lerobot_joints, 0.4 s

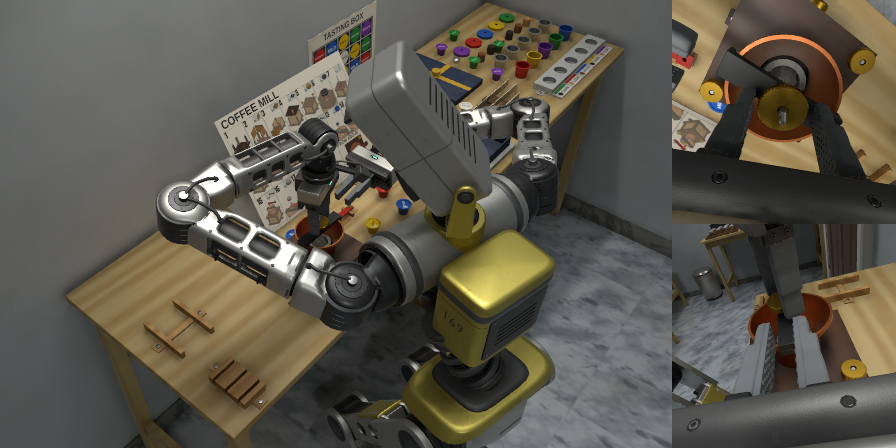R joints 75 52 -88 114 -22 41 -85, 342 1 199, -23 96 -17, 97 24 -1, 17. L joints 108 33 -90 122 -72 90 -57, 322 82 191, 0 0 -100, -56 83 0, 47. Torso joints 320. Base. Camera -487 640 1140, 57 -43 -70, -60 -80 0
{"right_j1.pos": 75.1, "right_j2.pos": 52.0, "right_j3.pos": -87.5, "right_j4.pos": 114.4, "right_j5.pos": -22.2, "right_j6.pos": 41.0, "right_j7.pos": -85.2, "right_grip.pos": 15, "left_j1.pos": 107.8, "left_j2.pos": 33.3, "left_j3.pos": -90.3, "left_j4.pos": 122.2, "left_j5.pos": -72.4, "left_j6.pos": 90.2, "left_j7.pos": -57.2, "left_grip.pos": 43, "t1.pos": 320.0, "forward.pos": 0.0, "left.pos": 0.0, "turn_left.pos": 0.0}

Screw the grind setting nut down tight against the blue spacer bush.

{"right_j1.pos": 74.9, "right_j2.pos": 52.0, "right_j3.pos": -87.6, "right_j4.pos": 114.4, "right_j5.pos": -22.3, "right_j6.pos": 41.0, "right_j7.pos": -85.4, "right_grip.pos": 15, "left_j1.pos": 113.3, "left_j2.pos": 33.3, "left_j3.pos": -96.3, "left_j4.pos": 122.7, "left_j5.pos": -70.3, "left_j6.pos": 85.2, "left_j7.pos": -3.4, "left_grip.pos": 43, "t1.pos": 321.5, "forward.pos": 0.0, "left.pos": 0.0, "turn_left.pos": 0.0}
